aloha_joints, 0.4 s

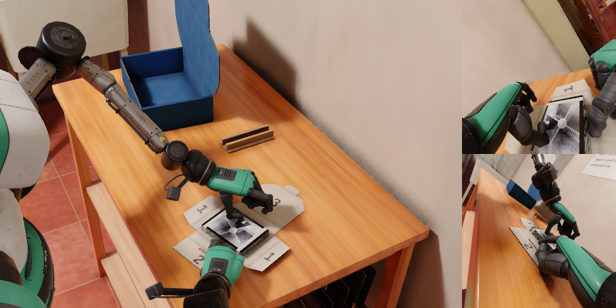R joints 63 40 -84 112 40 -23 21, 439 81 -18, 20 40 -90, 40 80 44, 0, tips 32 80 91, 29 111 121, 5 40 64, -10 38 59, -22 37 54. L joints -56 119 36 117 -18 -19 117, 547 171 32, 39 -23 -89, -78 44 -45, 28, tips 15 -17 106, 16 -77 108, 6 -44 74, -10 -40 66, -22 -39 60. Torso joints 234. Camera 238 -678 924, 22 75 -62, 96 -28 0
[-0.985, 2.079, 0.629, 2.035, -0.321, -0.337, 2.034, 0.29, 0.015, -0.017, 0.106, 0.016, -0.077, 0.108, 0.006, -0.044, 0.074, -0.010, -0.040, 0.066, -0.022, -0.039, 0.060, 1.093, 0.702, -1.457, 1.960, 0.696, -0.401, 0.375, 0.00, 0.032, 0.080, 0.091, 0.029, 0.111, 0.121, 0.005, 0.040, 0.064, -0.010, 0.038, 0.059, -0.022, 0.037, 0.054, 0.234]

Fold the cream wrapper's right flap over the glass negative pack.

[-1.023, 2.072, 0.658, 2.021, -0.349, -0.335, 2.050, 0.32, 0.018, -0.013, 0.106, 0.016, -0.077, 0.107, 0.006, -0.044, 0.074, -0.010, -0.040, 0.067, -0.021, -0.039, 0.060, 1.096, 0.696, -1.463, 1.948, 0.697, -0.407, 0.370, 0.00, 0.033, 0.074, 0.099, 0.029, 0.110, 0.122, 0.005, 0.040, 0.064, -0.010, 0.038, 0.058, -0.022, 0.037, 0.054, 0.234]
